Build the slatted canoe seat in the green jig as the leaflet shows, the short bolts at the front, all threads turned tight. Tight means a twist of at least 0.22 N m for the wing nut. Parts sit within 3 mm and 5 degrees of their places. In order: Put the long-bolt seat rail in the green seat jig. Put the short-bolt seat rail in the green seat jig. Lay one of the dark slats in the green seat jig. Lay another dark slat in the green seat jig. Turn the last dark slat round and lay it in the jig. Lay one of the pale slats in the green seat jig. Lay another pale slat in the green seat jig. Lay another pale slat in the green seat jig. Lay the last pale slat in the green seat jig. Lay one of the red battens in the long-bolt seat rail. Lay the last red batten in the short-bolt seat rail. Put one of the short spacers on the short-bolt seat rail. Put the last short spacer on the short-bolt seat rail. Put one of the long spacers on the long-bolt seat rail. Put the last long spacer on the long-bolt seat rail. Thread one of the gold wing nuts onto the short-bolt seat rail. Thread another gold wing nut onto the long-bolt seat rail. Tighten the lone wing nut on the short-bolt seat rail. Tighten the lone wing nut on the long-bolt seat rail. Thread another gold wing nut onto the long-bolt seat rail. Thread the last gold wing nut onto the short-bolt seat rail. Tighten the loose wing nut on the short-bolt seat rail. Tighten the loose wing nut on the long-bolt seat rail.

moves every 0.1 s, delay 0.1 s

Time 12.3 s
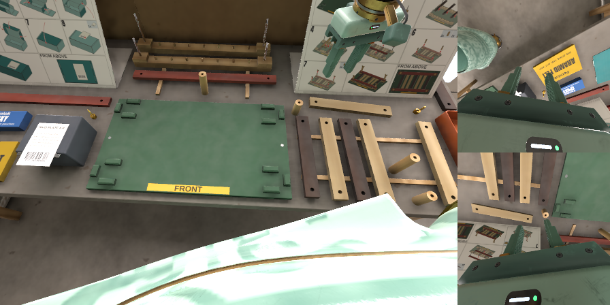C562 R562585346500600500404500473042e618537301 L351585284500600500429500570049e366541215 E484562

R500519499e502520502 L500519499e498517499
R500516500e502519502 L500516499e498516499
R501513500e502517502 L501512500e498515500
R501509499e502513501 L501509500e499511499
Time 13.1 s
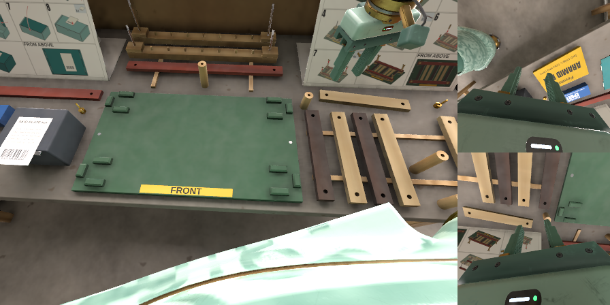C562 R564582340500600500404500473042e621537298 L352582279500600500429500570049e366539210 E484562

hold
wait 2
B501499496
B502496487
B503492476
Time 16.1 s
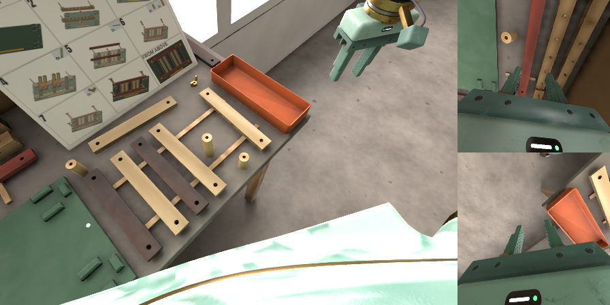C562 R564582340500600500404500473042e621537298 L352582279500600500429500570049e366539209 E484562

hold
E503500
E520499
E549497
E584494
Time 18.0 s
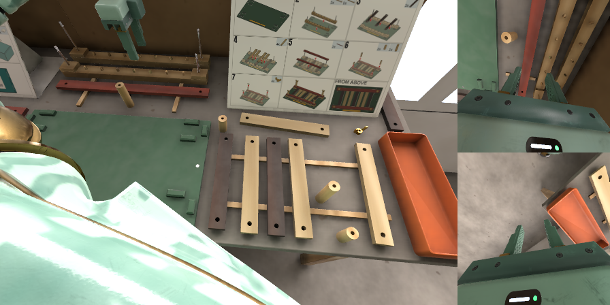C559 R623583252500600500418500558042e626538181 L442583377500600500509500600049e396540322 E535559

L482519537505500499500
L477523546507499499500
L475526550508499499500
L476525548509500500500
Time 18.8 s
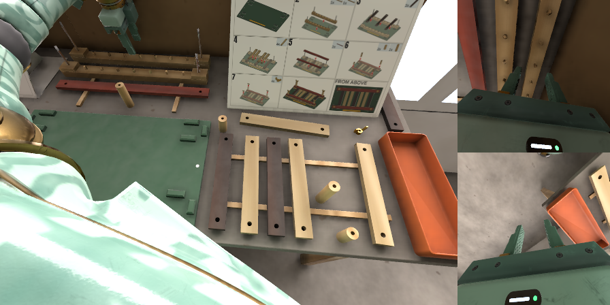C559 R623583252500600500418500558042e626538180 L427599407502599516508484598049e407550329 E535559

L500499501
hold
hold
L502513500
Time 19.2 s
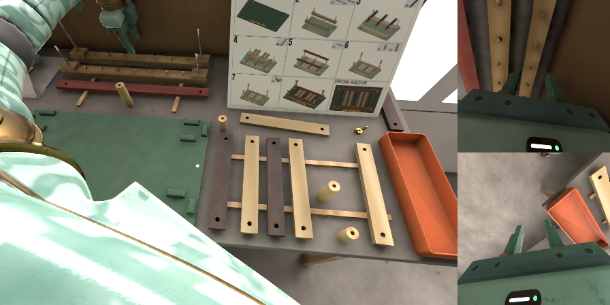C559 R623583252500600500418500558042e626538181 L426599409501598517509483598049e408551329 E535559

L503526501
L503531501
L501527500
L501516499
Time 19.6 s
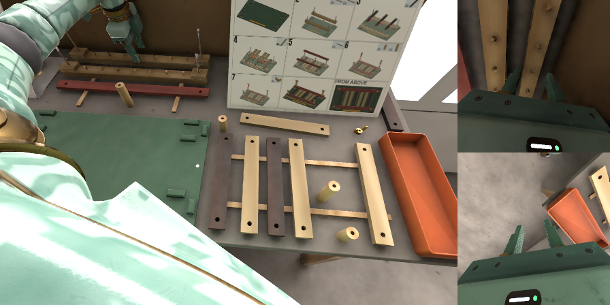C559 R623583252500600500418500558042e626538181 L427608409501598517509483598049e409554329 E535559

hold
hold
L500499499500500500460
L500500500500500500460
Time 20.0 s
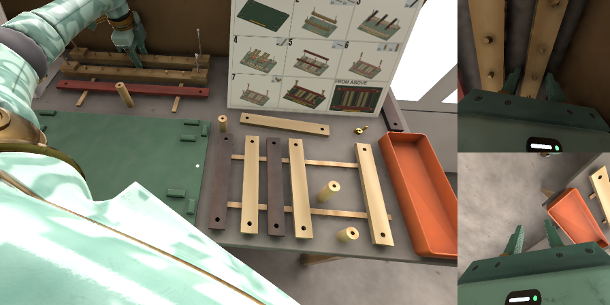C559 R623583252500600500418500558042e626538181 L427612409501598517509482598049e410555329 E535559

L499500500500500500461
hold
hold
hold
L500484500
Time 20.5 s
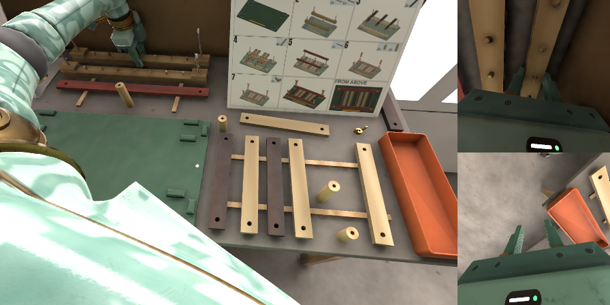C559 R623583252500600500418500558042e626538181 L427612409501599517509483598037e410555329 E535559

L500467499
L499448494
L500438485
L499439470
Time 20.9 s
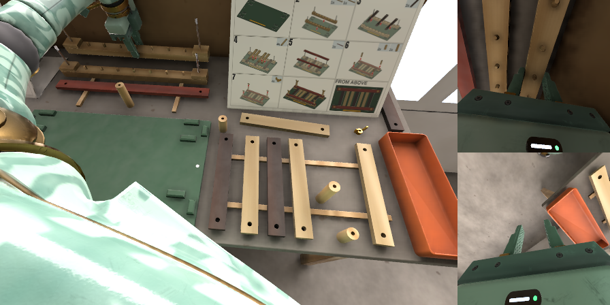C559 R623583252500600500418500558042e626538180 L427600408501598517508483598036e408551329 E535559

L498450455
L496466443
L497480435
L498496431498500500500e467446452
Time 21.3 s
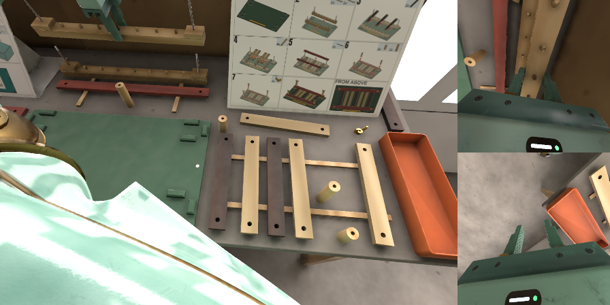C559 R623583252500600500418500558042e626538181 L427580392501598518508482598036e393536318 E535559

L498509430
L498522434
L498531437
L498537441499499500500
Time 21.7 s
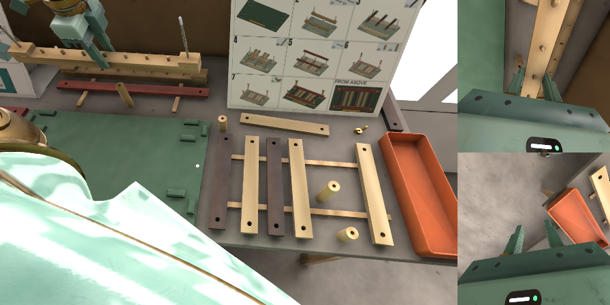C559 R623583252500600500418500558042e626538181 L426583364501598518508482598036e382516299 E535559

L498537446e494491477
L499532459
L500525474
L499516487
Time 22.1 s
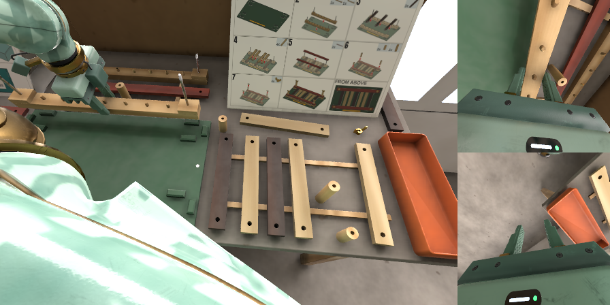C559 R623583252500600500418500558042e626538181 L426599343501599517507483598036e379512289 E535559

L500509495499500500500
L500503499
hold
hold
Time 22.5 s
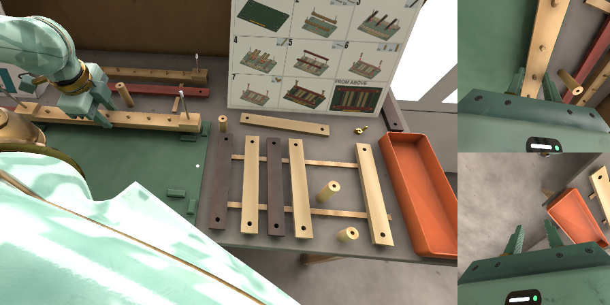C559 R623583252500600500418500558042e626538181 L426604339501599516507484598036e379512290 E535559

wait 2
L500500499499500500500
L501502499496500500500
L501504499495500501500
L501505499496500501500
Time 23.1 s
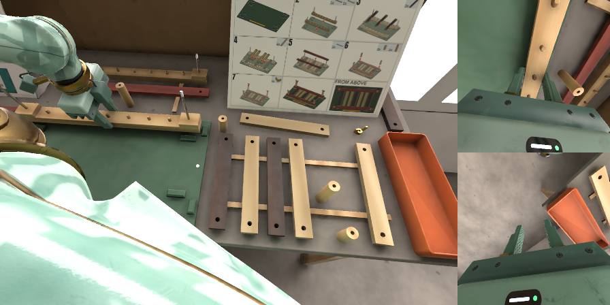C559 R623583252500600500418500558042e626538181 L426605339501599514507486599036e379513291 E535559

L500505499
L500504499
L500504499
L500505499
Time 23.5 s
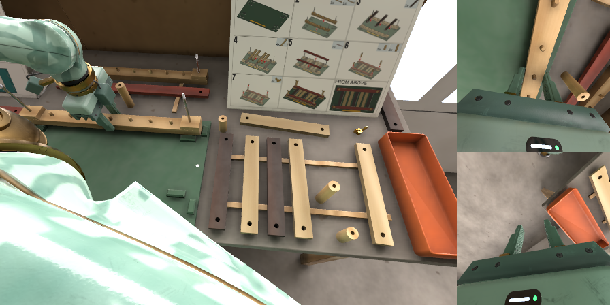C559 R623583252500600500418500558042e626538181 L426607339500599510507490599036e380514294 E535559

L500505500
L500504499
L500503499
hold
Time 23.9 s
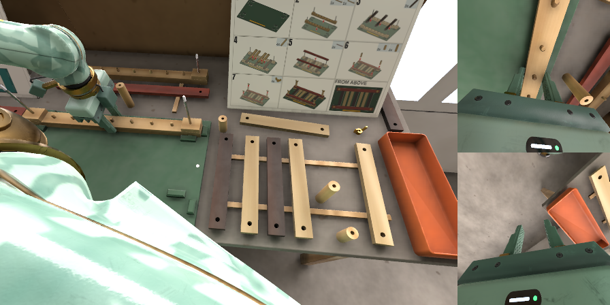C559 R623583252500600500418500558042e626538181 L426609339500599510507490599036e380515295 E535559

L500499500
hold
hold
hold
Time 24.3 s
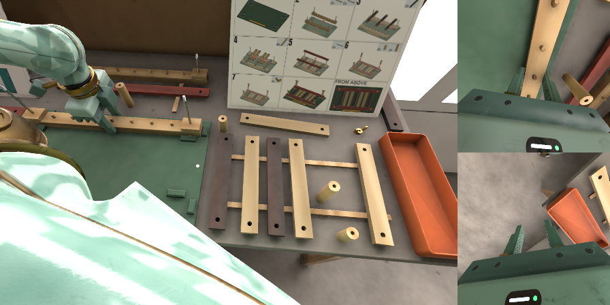C559 R623583252500600500418500558042e626538181 L426609339500600510507490599036e380515295 E535559

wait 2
L500499499501500500516
hold
L500499500500500500500
L500496500
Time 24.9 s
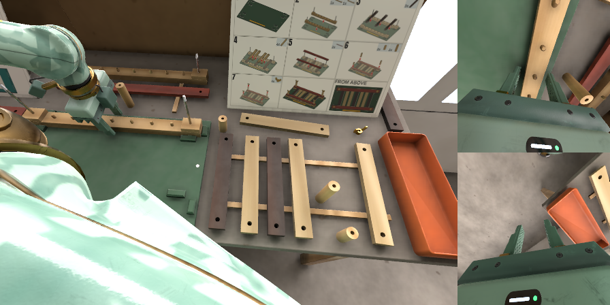C559 R623583252500600500418500558042e626538181 L426609339500599511507489599052e380515294 E535559

L500486500
L499474500
L499458504
L500448511
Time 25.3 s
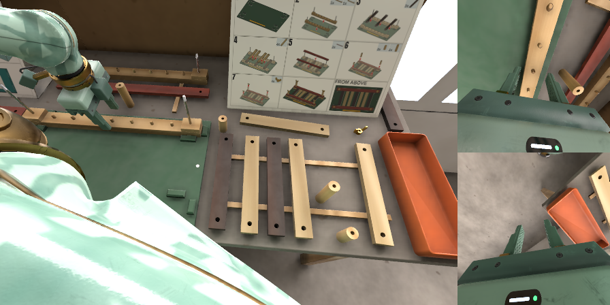C559 R623583252500600500418500558042e626538181 L426601339500599510507490599052e380512292 E535559

L501451526499500500500e501496500
L501464541497500500496e504508520
L501485553496500499500e509521538
L501505559496500500500e512533546
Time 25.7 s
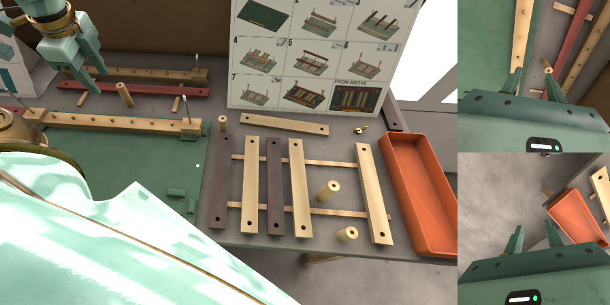C559 R623583252500600500418500558042e626538181 L426583352500600508507492599048e381510292 E535559

L501518559496500500500e516547549
L501524558497500500500
L501528555498500500500
L501530551499500501500
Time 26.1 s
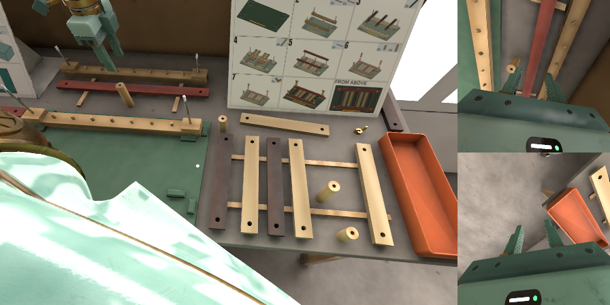C559 R623583252500600500418500558042e626538181 L426590376501600502508498600048e387527311 E535559

L501526540499500501500
L501518527
L500509514
L500504505501500501500
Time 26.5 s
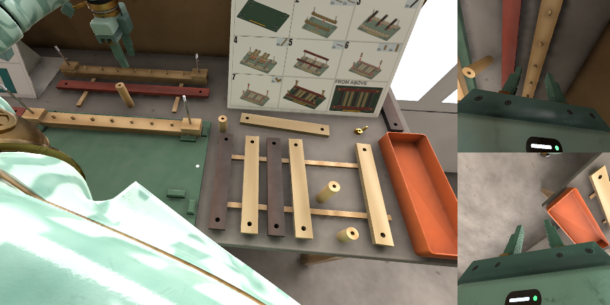C559 R623583252500600500418500558042e626538181 L426599391501600500508500600048e399546323 E535559

L500501501
hold
hold
hold
L500514499
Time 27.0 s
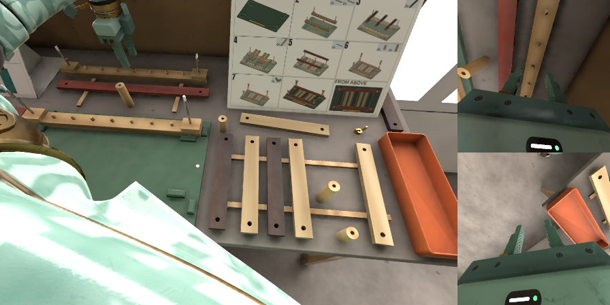C559 R623583252500600500418500558042e626538181 L426600392500600500508500600048e400547324 E535559

L500528498
L500534498
L500529499
L500517499500500500500
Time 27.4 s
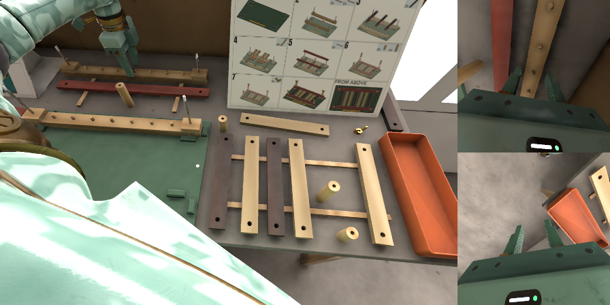C559 R623583252500600500418500558042e626538181 L426609391500600500508500600048e401550324 E535559

hold
hold
L500499500500500500460
L500499500500500500460
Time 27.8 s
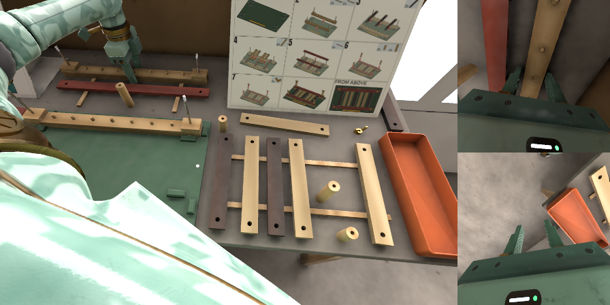C559 R623583252500600500418500558042e626538181 L426614391500600500508500600048e401552324 E535559

L500500500500500500460
L500500500500500500490
L500500500500500500490
L500500500500500500490
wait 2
L503487497500502500500
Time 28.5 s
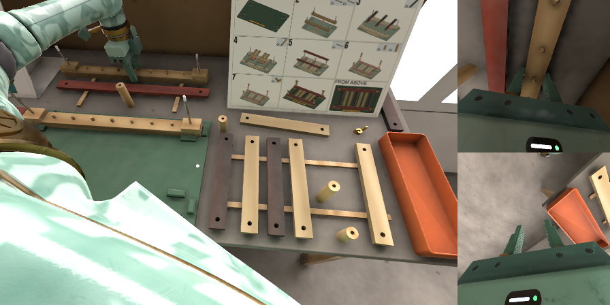C559 R623583252500600500418500558042e626538181 L427614391500600500508500600036e401552324 E535559

L508474493500506500500
L519463484500512500500
L530458475500518499500
L538458469500518499500
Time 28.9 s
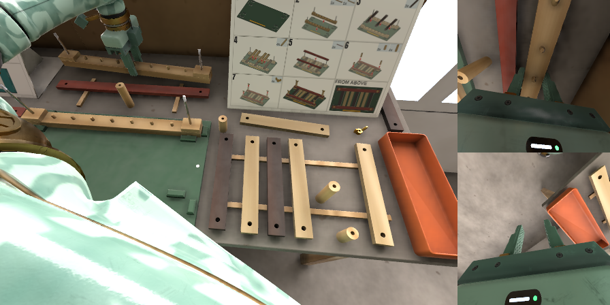C559 R623583252500600500418500558042e626538181 L432603387499600500520500598036e399548323 E535559

L540462467500516500500
L542465466499517500500
L543465465499518499500
L543465465499519499500
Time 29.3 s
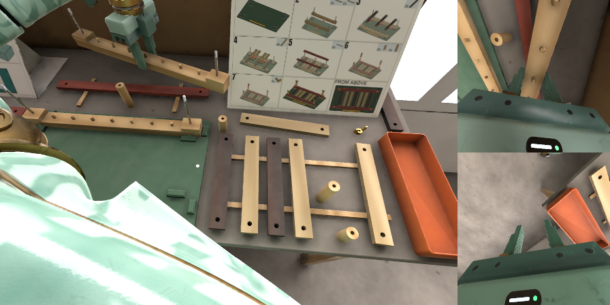C559 R623583252500600500418500558042e626538181 L449588373499600500544500590036e398544323 E535559

L542466465500520499500
L543467466500520499500
L541468467500519500500e523491518
L532474474499515500500e520486515
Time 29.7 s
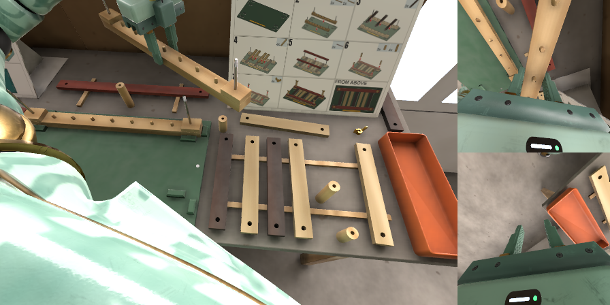C559 R623583252500600500418500558042e626538181 L467575359500600501567500574036e404544328 E535559

L522481482499511500500e514486510
L511490490
L504496496500502500500
hold
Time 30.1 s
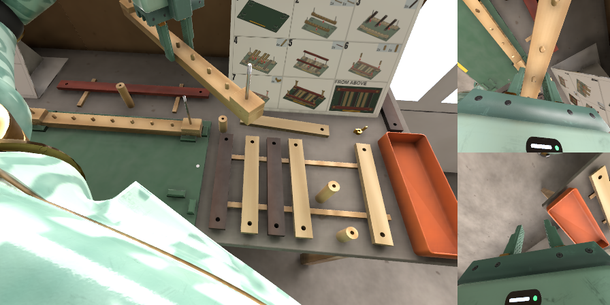C559 R623584252500600500418500558042e626538181 L475569352500600500576500565036e411539333 E535559

hold
hold
B499499506
B498498516
B496497528
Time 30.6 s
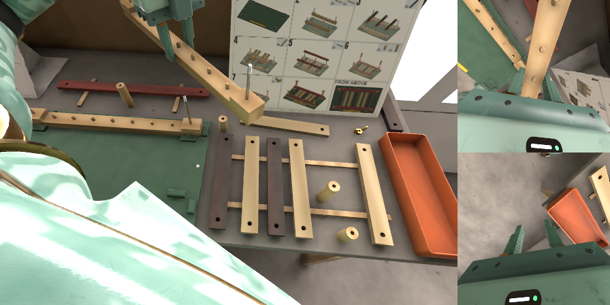C559 R623584252500600500418500558042e626538181 L475569352500600500576500565036e411539333 E535559

B495497539
B493495550
B492494559
B491493567
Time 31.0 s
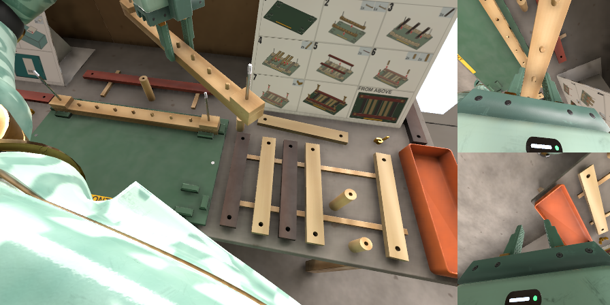C559 R623584252500600500418500558042e626538181 L475569352500600500576500565036e411539333 E535559

B490493573
B490492578
B490492580
B489491581
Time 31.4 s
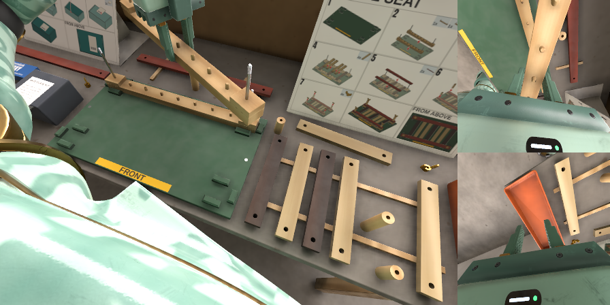C559 R623584252500600500418500558042e626538181 L475569352500600500576500565036e411539333 E535559

B489492580
B490492577
B490492572
B491493567
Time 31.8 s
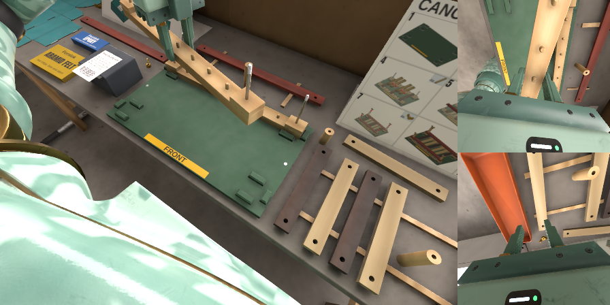C559 R623584252500600500418500558042e626538181 L475569352500600500576500565036e411539333 E535559

B492494559
B493495549
B495496539
B496498528
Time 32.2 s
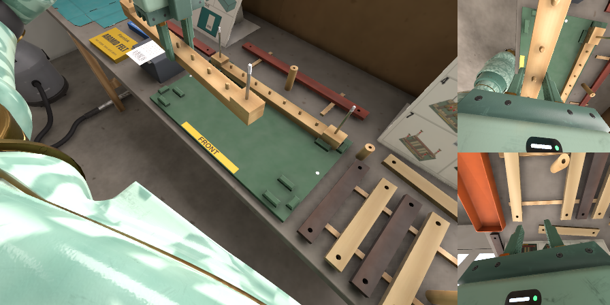C559 R623584252500600500418500558042e626538181 L475569352500600500576500565036e411539333 E535559

B498499517
hold
hold
hold
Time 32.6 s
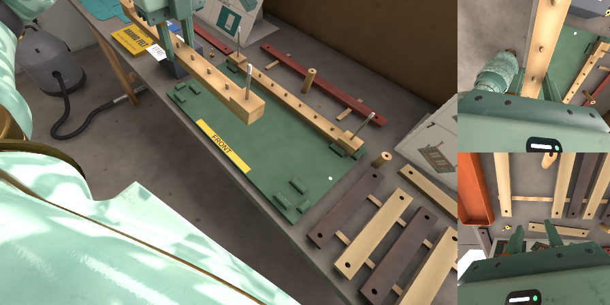C559 R623584252500600500418500558042e626538181 L475569352500600500576500565036e411539333 E535559

hold
hold
R486506503500503500500 L508503493
R470514507500506500500 L518509485e509500505
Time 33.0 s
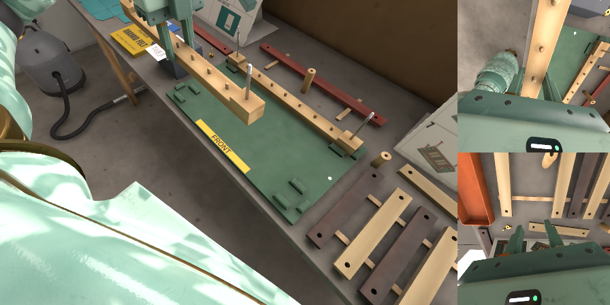C559 R623584252500600500418500558042e626538181 L475569352500600500576500565036e411539333 E535559

R455521510500508500500 L528522476
R444525513501510500500 L534532471
R439527514501511500500 L537539468
R441526514500511501500 L537541469
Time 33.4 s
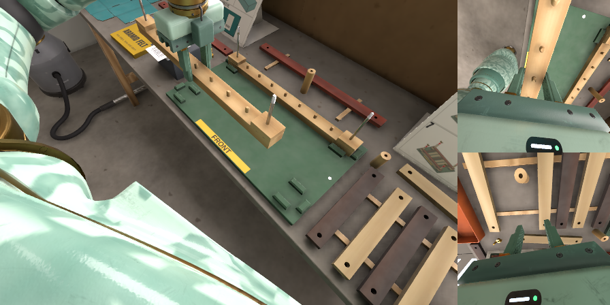C559 R606592256501600500425501566042e627541188 L486578344499600500576501565036e417543336 E535559

R452521510500509501500 L534544471
R466515507501507501500 L530545474
R482507503 L520538482500500499500
R494502501 L509529490
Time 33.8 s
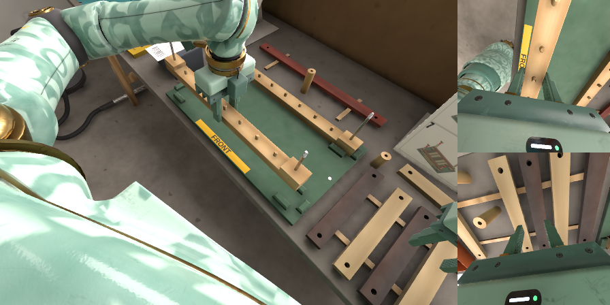C559 R586601261500600500435500576042e627547201 L500596332499600500576501565036e430555338 E535559

R499500500500500500500 L502518497
L500510499
L500503500
hold
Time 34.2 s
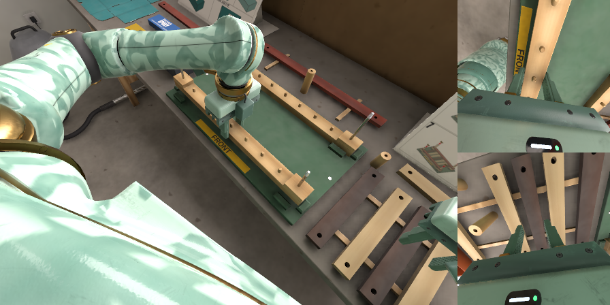C559 R584602261500600500436500576042e626547203 L503606330500600500576500565036e432561337 E535559

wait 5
L500498499
hold
hold
hold
L499500499
L498502499501500500500
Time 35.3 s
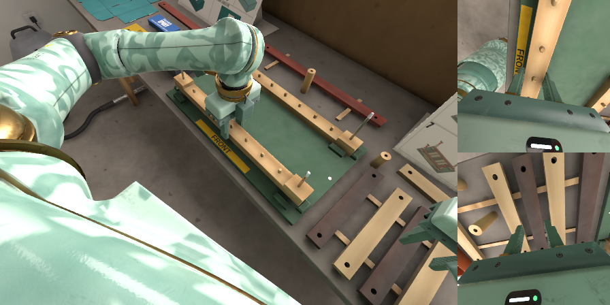C559 R584602261500600500435500576042e626547203 L503606330500600500576500565036e432561337 E535559

L497504499
L498504499
L499505500
L500505500e500507498
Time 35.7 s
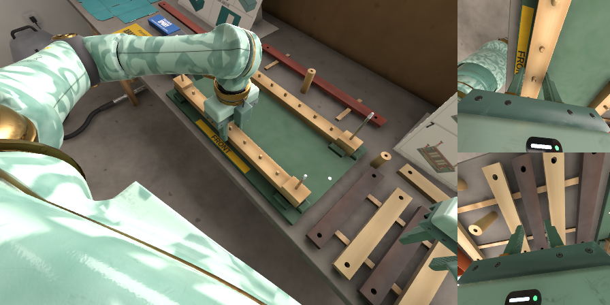C559 R584602261500600500435500576042e626547203 L502608330500600501576500565036e431562336 E535559

L500504499
L500504499
L500505500
L499505499
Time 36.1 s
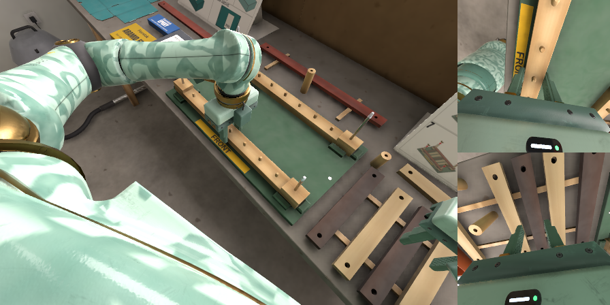C559 R584602261500600500435500576042e626547203 L502610330500600501576500565036e431564335 E535559

hold
hold
R500501499 L499499500500500500512
R499512501
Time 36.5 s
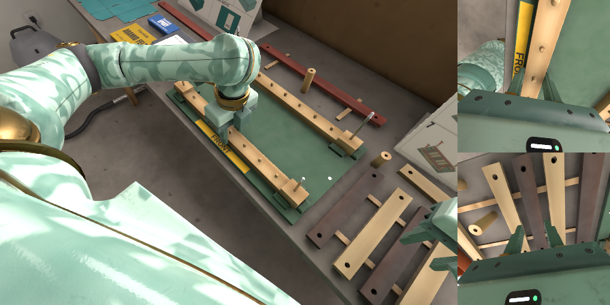C559 R584602261500600500435500576042e626547203 L502611330500600501576499565036e431565335 E535559

R499523503
R499528503
R500524501 L500496500
R500514500 L499483500
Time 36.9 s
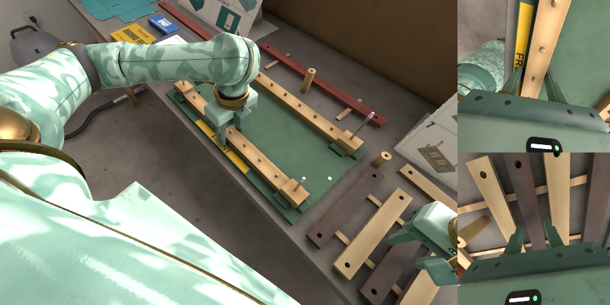C559 R584611262500600500435500576042e625552203 L502611330500600501576500565048e430565335 E535559

R500505500500501500460 L497470503
R499500500500501500460 L487464516
R499499500500500500467 L476467529500500500494
L475485529499500500500
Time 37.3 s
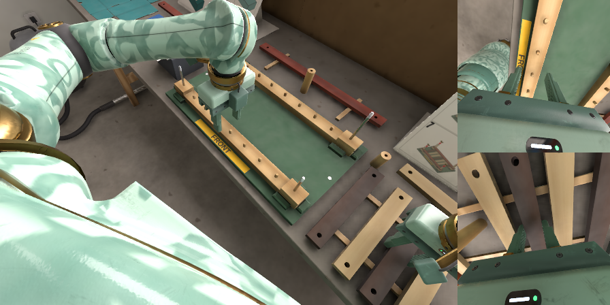C559 R584614262500600500436500577033e625554203 L498599335500600501576499565048e428558337 E535559

L481502522
L490508512
L496503504
hold
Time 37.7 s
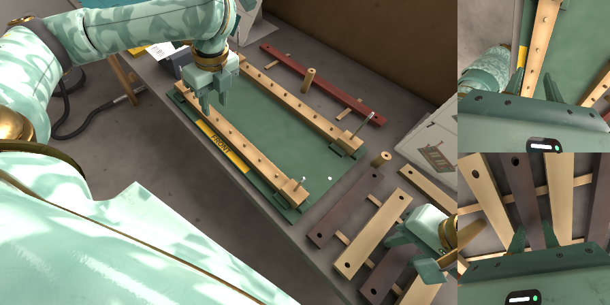C559 R584614262500600500436500577033e625554203 L491599342500600500576500565042e421555335 E535559

hold
hold
L500500500
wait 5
R500499499
hold
hold
hold
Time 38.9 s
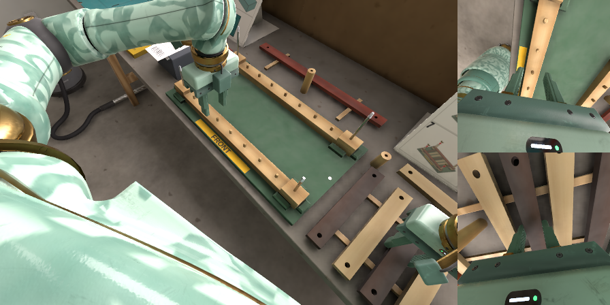C559 R584613262500600500436500577033e625554203 L491599343500600500576500565042e421555335 E535559

R499485500
R498469503
R492454511
R484447521
